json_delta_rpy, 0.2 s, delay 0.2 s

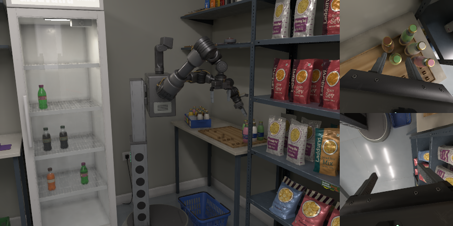R 399 -291 1203, -1 0 -100, 96 28 -1, 110. L 758 171 999, 46 -20 -87, -41 -91 0, 52. Base. Camera -184 -2096 1499, 14 97 -20, 99 -15 -2

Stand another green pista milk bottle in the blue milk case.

{"left": {"position": {"x": -0.2, "y": 0.0, "z": -0.6}}}
